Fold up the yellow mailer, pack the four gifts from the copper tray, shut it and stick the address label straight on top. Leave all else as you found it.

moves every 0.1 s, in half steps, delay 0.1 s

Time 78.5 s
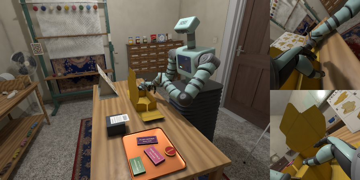C523 R506623534525500403404488475056t521510606i517573606m507585605e587630605 L534626534492599509563512423047t513491605i517431605m503431605e578606446

Rt492492499i500505500m496497500 L502502499
Rt492490500i500505500m496496500 L511488496504494499500
Rt492490499i500505499 L522468491507484497500t500501500i500499500m500499500
Rt492492499 L523458476509476496500
Rm497498500 L517458456514472497500t500502500
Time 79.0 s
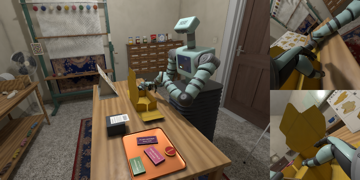C523 R506623534525500403404489475063t521505606i517579606m507584605e587630605 L536623533493599512568513428047t513491605i517430605m503431605e579606445

Rt491494499 L505464433516470496500m500499500
Ri500501500 L495470413515468494500i500499500m500499500
Rt490494499 L491478402513470495500
Ri500501500 L489484399513470495500t500501500i500498500m500499500
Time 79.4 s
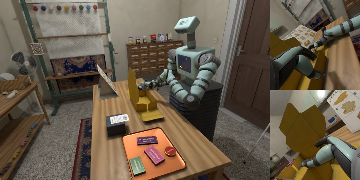C523 R506623534525500403404489475066t522503606i517580605m507584605e587630606 L538613520492598521583518447050t513492605i517430605m503429605e586605435

L492492400513470495500m500499500
L497500402514470497500t500501500m500498500e574486448
L501506407516468496500t500501500m500499500
Rt490495499i500501500 L503508410515468494500t500502500i500499500m500499500
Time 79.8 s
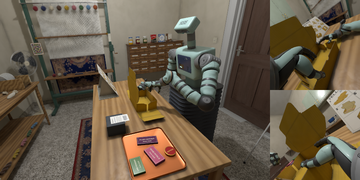C523 R506623534525500403404489475068t522502605i517581606m507584605e587630606 L536611497490595529593519469052t513493605i517428605m503428605e602602421

L502508415513468495500
L503508417513466495500m500499500
L505510416513466495500i500499500
L507512415513468495500t500501500m500498500e564484487
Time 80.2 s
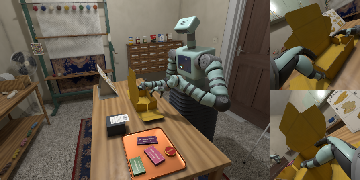C523 R506623534525500403404489475069t523501605i517582606m507584605e586630606 L536611478486592538598517495054t513494605i517427605m503427605e619599414

L506514413514468497500m500499500e563484490
L506518409514468497500t500501500i500499500m500499500e559480491
L506522403513472495500e553478492
L504526403511476496500
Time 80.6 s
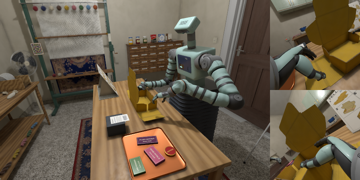C523 R506623534525500403404489475069t523501605i518582606m507584605e586630606 L537614458479588543597512521056t513495605i517427605m503426605e633595412

L502544415506484498500
L501566433
L498574453
L497568471
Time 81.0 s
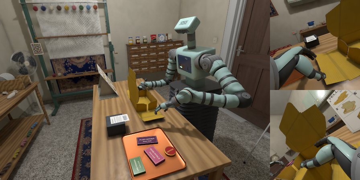C523 R506623534525500403404489475069t523501605i518582606m507584605e586630606 L537623439476586546594509533057t513495605i517426605m503426605e642594412

L499544487
L501516497
hold
hold
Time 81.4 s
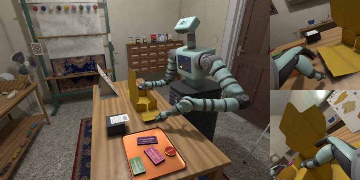C523 R506623534525500403404489475069t523501605i518582606m507584605e586630606 L537632435476586546594509533057t513495605i517426605m503426605e642597414

hold
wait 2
L500500504
hold
hold
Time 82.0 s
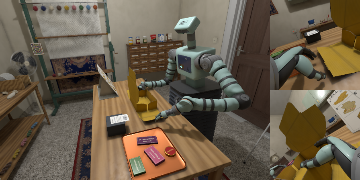C523 R506623534525500403404489475069t523501605i518582606m507584605e586630606 L537632435476586545594509533057t513495605i517426605m503426605e642597414

L499514503
L499528503
L500532504
L499530507
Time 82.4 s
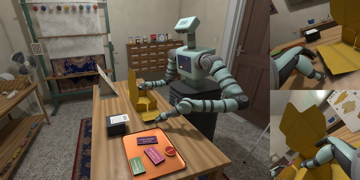C523 R506623534525500403404489475069t523501605i518582606m507584605e586630606 L536636435476586545594509533057t513495605i517426605m503426605e642598415

L494518517
L490506530
L492498533
L492488529
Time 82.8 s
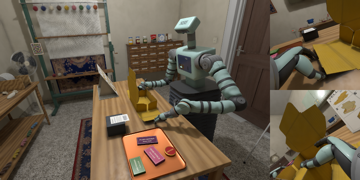C523 R506623534525500403404489475069t523501605i518582606m507585605e586630606 L535638440476586545594509533057t513495605i517426605m503426605e641602417

L494476522
L496472517i501500500
L494480522
L493490531
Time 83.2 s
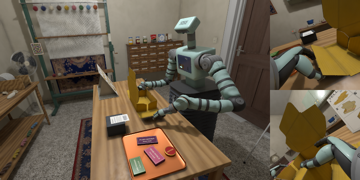C523 R506623534525500403404489475069t523501605i518582606m507584605e586630606 L534633444476586545594509533057t513495605i517426605m503426605e639603417

L505492533505496502500i501500500
L516488530509494507500
L514478524515500511500e523504508
L506468521520508513500e513488495
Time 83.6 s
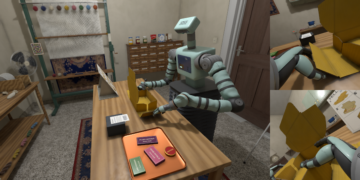C523 R506623534525500403404489475070t523501605i518582606m507585605e586630606 L536630450472582549593510536057t513496605i518425605m503426605e641606420

L492468518517520515500e495470476
L482476514513530516500t500501500m500499500e477460464
L480482510509532516500i501499500e473462466
L484486509503532518500t500502500i501497500m500497500e475474476
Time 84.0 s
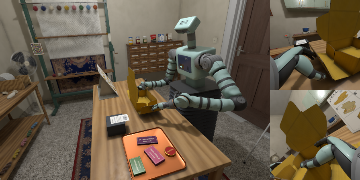C523 R506623534525500403404489475070t523501605i518582606m507585605e586630606 L534623454473573563596517522057t513496605i518427605m503426605e640601417

L488488507500532522500t500502500i501496500e479494491
L491492506498532522500t500503500i501494500m500497500e480516508
L490492508499532524500i501494500
L489494511500530526500t500503500i501493500m500498501
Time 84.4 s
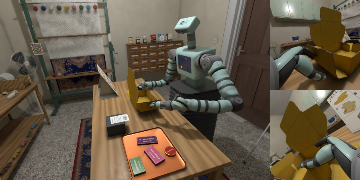C523 R506623534525500403404489475070t523500605i518582606m507585605e586630606 L531621455478569569595532499062t513498605i518424606m503423605e636601416

L487498512500528526500i500494499m500498500
L484500513500528528500t500503500i500494499m500497500
L482500514501526530500
L483500516501522530500t500503500i500495499m500497500
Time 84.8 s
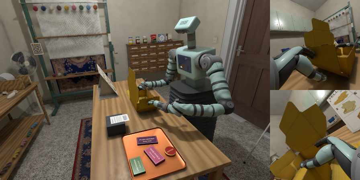C523 R506623534525500403404489475070t523500605i518582606m507584605e586630606 L528619457479563575583551480070t512501605i518418605m503420605e629609422

L485500517500522528500
L487502522499524529500t500503500i501496500m500497500
L488500524494524528500
L490498523490524528500t500503500i501497500m500497500
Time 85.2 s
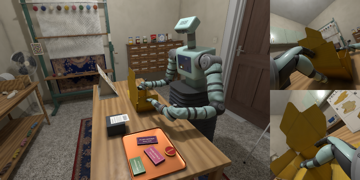C523 R506623534525500403404489475070t523500605i518582606m507584605e586630606 L525619461479558579565569467077t512505605i517413605m503417605e620615428

L492498523488522529500i501499500
L491498525488522529500t501500500i501500500m500499500
L490498530485522528500t500498500i500501500m500501500
L490496534484522526500t500493501i500505501m500503500
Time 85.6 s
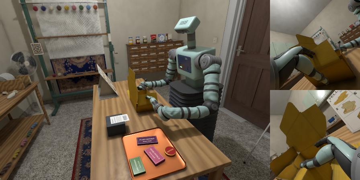C523 R506623534525500403404489475070t523500605i518582606m507584605e587630606 L523618466479560577541577452080t513506605i518411604m503415605e612615431

L489496537487522522500t500486502i499509502m501505500
L488498539490518519500t500482501i500512503m501508500
L487502542494512513500t501480500i500514502m501509500
L488508544497506508500t501487499i500510501
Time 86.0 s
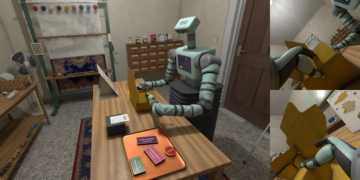C523 R506623534525500403404489475070t523500605i518582606m507584605e587630606 L521617474480562575520578441057t513491606i517421607m504422605e604614434

L489514543t501482496i500515499m500509499
L490518539496502501500t501488497
L492516529487502499500t500496499i500508498m500502500
L493512520474500493500t500507501i500501499m500500501
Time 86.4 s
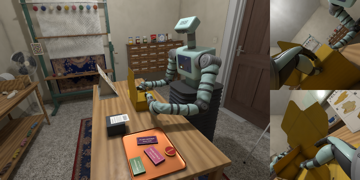C523 R506623534525500403404489475072t523499605i518582606m507585605e587630606 L519619482480564574517577438033t513477604i517433607m504431604e601616438

L494512517466500490500t499519501i500491499m500493501
L495514515463500489500t499511500i500499499m500502500
L496514512463500489500t500512499i501495499m500498500
L497514508463498489500t500504499
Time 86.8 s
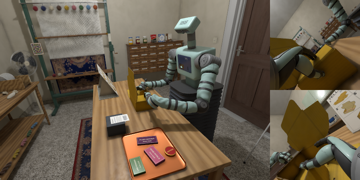C523 R506623534525500403404489475072t523499605i518582606m507584605e587630606 L518622484485582556521558421049t512491605i517430605m504428605e598612434

L498514505468498491500i501496500
L500512504475500493500t500501500m499499500
L499510503485500495500i500500501
hold
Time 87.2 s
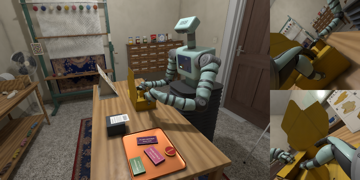C523 R506623534525500403404489475071t523499605i518582606m507584605e587630606 L518624485490592537524538411056t513494604i518426605m503426605e595608431

Li499501500
Lm500501501
L501504502t500497501m500500501
L499510509492502501500t500493500i500503500m500502500
L498516516484504502500t500491500i500504501m500503500
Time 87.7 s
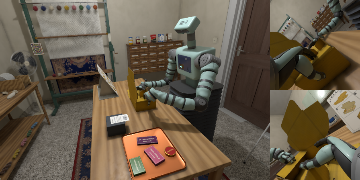C523 R506623534525500403404489475071t523499605i518582606m507584605e587630606 L518624485490593536524537410056t513494604i518426605m503426605e594607430

L499520518476502505500
L502522514470500506500t500494500i500505500m500504500
L505522507472500505500
L506520504474498504500t501493500
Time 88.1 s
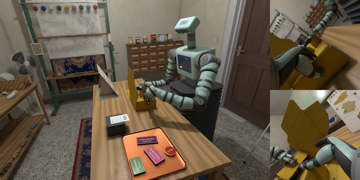C523 R506623534525500403404489475071t523499605i518582606m507584605e587630606 L518628487487597520522522405047t512489604i517430606m503429605e592606431

L506520504471496503500t502491499i500504500m500503500
L505518502468496502500t502490499i500505500m500504500
L504514500467496503500t502489498i500506499m500505499
L504514500469494504500t502488498i500507499m500505499
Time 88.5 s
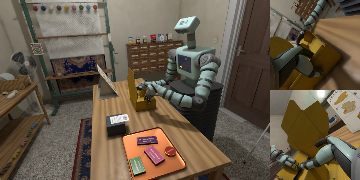C523 R506623534525500403404489475071t523499605i518582606m507584605e587630606 L519631486484599498524502403039t512485604i517434605m503433605e591604430

L506510498474496506500t502488498i500507499m500505499
L509506494481498507500t502488498i500506500m500504500
L505504496491498504500t502488498i500508499m500504500
Lt503488497i500511498m500505499
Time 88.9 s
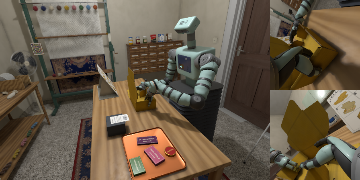C523 R506623534525500403404489475071t523499605i518582606m507584605e587630606 L520632485479595478527484405027t512478603i517438605m503438604e589603429

L502504499t503487497i500512498m500506499
Lt503486496i500512497m500507498
Lt503485495i500513497
Lt503483495i500513497m501507498
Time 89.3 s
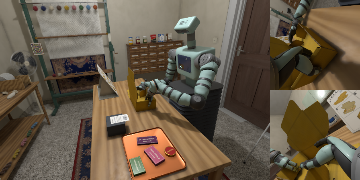C523 R506623534525500403404489475071t523499605i518582606m507584605e587630606 L520632485479595477528483405023t512476604i518440605m503440605e589602429

Li499514497
Lt504482494m501507498
Lt504480493i499515496m500508498
Lt504479493i500516496
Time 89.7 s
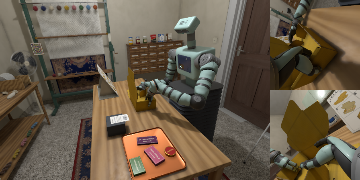C523 R506623534525500403404489475071t523499605i518582606m507584605e587630606 L520633485479595477528483405022t512475604i517441605m504441604e590602429

Lt504478492i500516495m500508498
Lt505476491i500517495m500509497
Lt505475490i499518494m500510497
hold
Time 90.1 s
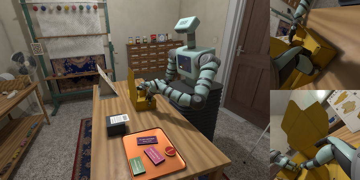C523 R506623534525500403404489475071t523499605i518582606m507584605e587630606 L520633484479595477528483405020t512475604i518442605m503442605e590602429

L500502500503500503500t505474489i499519494
L502502499512504504500t505473488i500519493m501510496e514510498
L503502497521506504500t505472487
L503502497526506507500
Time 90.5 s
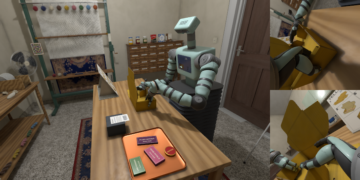C523 R506623534525500403404489475071t523499605i518582606m507584605e587630606 L520632484478596482527488404017t512474603i517444605m503444605e592604429

L503500497527508508500t506472487i500519492m500509496
L502500499529508508500
L502500499526508507500t505474488m500509496
L502500499524506505500
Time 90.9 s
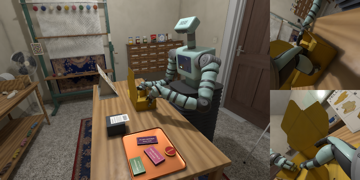C523 R506623534525500403404489475071t523499605i518582606m507584605e587630606 L521632484472596503521509403014t513471603i517445604m503445604e599608428

L500500500517504504500
L499500503508502503500
hold
Lt504476489
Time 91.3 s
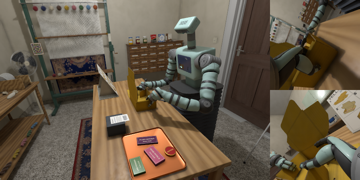C523 R506623534525500403404489475071t523499605i518582606m507584605e587630606 L521632483470594515518521404013t513470602i517445604m503445604e602610428

hold
Lt502487495i500510497m500505498
Lt500499500i500500501m500500501
L500502504497500499500t500499500i500501500m500501500
L498502505490496496500t500499500i500501500m500501500
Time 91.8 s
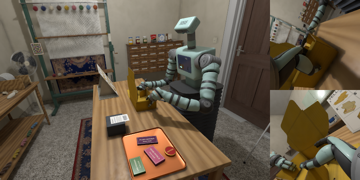C523 R506623534525500403404489475071t523499605i518582606m507584605e587630606 L521632483470594515518521404016t513472603i517443605m503444605e602610428

L499504507480494493500t500497499i500502499m500502499
L499506507474494493500i500502499
L497506508471492492500t500499500i500502500m501500500
L497506508471492492500t501494499i500504499m501501500
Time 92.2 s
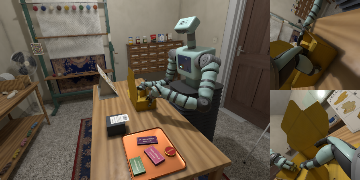C523 R506623534525500403404489475071t523499605i518582606m507584605e587630606 L521632484474596498522504403017t512474603i517444605m503445604e598607427

L496506506474492493500t502489498i500507499m500503500
L497506503476494495500t502486496i500508498e468486506
L497506503483496496500t501487496i500506498
Lt501491497i500504499m500501499
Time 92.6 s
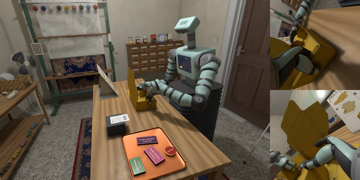C523 R506623534525500403404489475071t523499605i518582606m507584605e587630606 L521632484478595479527485405015t513474604i517446605m503446605e591603428

Lt501493498i500501500m500499500
Lt500495498i500500501
Lt500495499
Lt501486496i500506499m500502500
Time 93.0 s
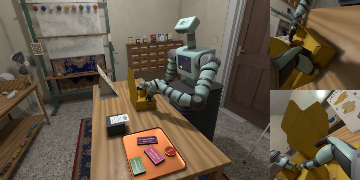C523 R506623534525500403404489475071t523499605i518582606m507584605e587630606 L520632484479595477528483405017t513475604i518445605m503445604e590603429

Lt502476490i499514495m500506498
Lt504469485i499519492m501509497
hold
Lt504470485m500508497
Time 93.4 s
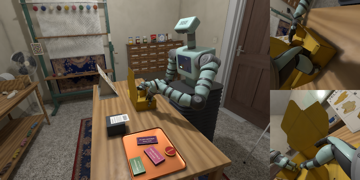C523 R506623534525500403404489475071t523499605i518582606m507584605e587630606 L520633484479595477528483405011t513472603i517448604m504448604e590603429

hold
hold
hold
L500500504510502503500m501507497
L501500502521506504500
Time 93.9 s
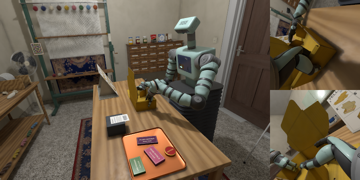C523 R506623534525500403404489475071t523499605i518582606m507584605e587630606 L520633484479595478528484405011t513471603i516448604m503448604e590603429

L503500501529508508500
L503500501533510508500
L502500499536510509500
L502498499534510510500
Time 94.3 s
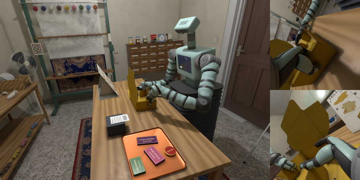C523 R506623534525500403404489475072t523499605i518582606m507584605e587630606 L521632483474596500522506403008t513469602i516448604m504448604e597606427

L500498500532508509500t503474487m500508496
L498498501526506507500
L499498503515504505500
Lt503477489i500518493m500509496
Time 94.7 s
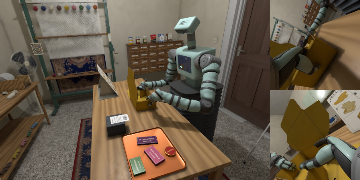C523 R506623534525500403404489475072t523498605i518582606m507584605e587630606 L521632483469593521516526405007t512467602i516448604m503447605e603610428

hold
L498500505503500501500
L498500505t504478490i502517493
L499500507493498499500t504480491i502516493m501508496
L499502507483494496500t503482492i502514494m501507496
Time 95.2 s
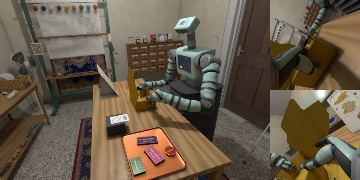C523 R506623534525500403404489475072t523498605i518582606m507584605e587630606 L521632483469593520516526405007t512467602i516448605m503448605e603610428

L497504510476494495500t502483492i500513494
L497506510471494492500t502483493i500512495m500506497
L497506510469492493500t502483493e465480499
L497508510469490493500t502483493i500510496m500505498
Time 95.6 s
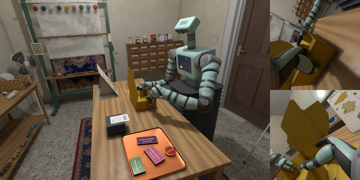C523 R506623534525500403404489475072t523498605i518582606m507584605e587630606 L521633483473596500522506403007t513468602i517449604m503449604e598606427

L497512510468490491500
L497514508470492490500i500509497m501503499
L496514506473494492500i500507498
L496514506476494495500
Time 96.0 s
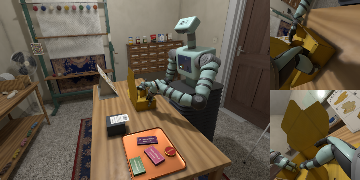C523 R506623534525500403404489475072t523499605i518582606m507584605e587630606 L521633484479595476528482406006t512469603i518451603m504450603e591602428

L498514505486496497500
hold
hold
L499516503494500496500
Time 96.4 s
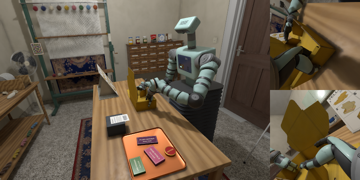C523 R506623534525500403404489475071t523499605i518582606m507584605e587630606 L521633484481592467531473409006t513470603i518452603m504451603e586600429

L497520503489498494500i499504499m499500500
L497522503485496495500t503483493
L497522503485496495500i499506498m500501500
hold
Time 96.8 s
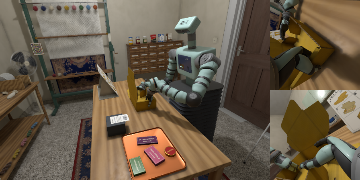C523 R507623534525500403404489475071t523499605i518582606m507584605e587630606 L521634484484590459532466412006t512470603i517452603m503450603e584599430

hold
L497516503503500501500
L498512501510502503500t503484494
L498510501507502501500
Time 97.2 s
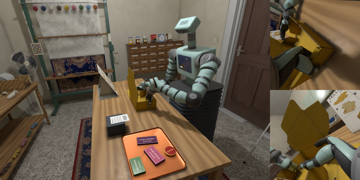C523 R507623534525500403404489475071t523499605i518582606m507584605e587630606 L521634484483591462531468410006t512470602i517453603m504451603e584599430

hold
hold
R501492502t490502500i500497500
R503470503t491510500i500491500m497495500
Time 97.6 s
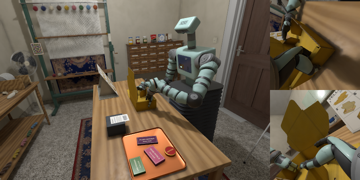C523 R506622534525500403404489475071t521499605i518582606m506584605e587630606 L521634484483592464531470410006t512470603i517453603m504451603e585600430

R510448504498500501500t496520499i500485500m498492500
R519438503499500503500t499521499i500485500m499493500
R516452498504494511500t499494499i500504499m500497500
R506472493510490520500t499489500i500506500m500497501
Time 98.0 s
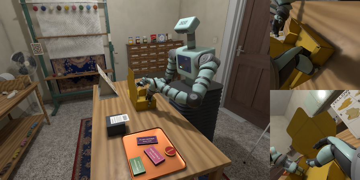C523 R509611535525502403404488475041t514517604i517567606m503576605e587629611 L520634484483592464531470410006t512470603i517453603m504451603e585600430

R501484491514488524500t499486500i500509500m500501500
R501490491516486528500
R499494492516484528500
R499494492516484528500t500499500m499500500
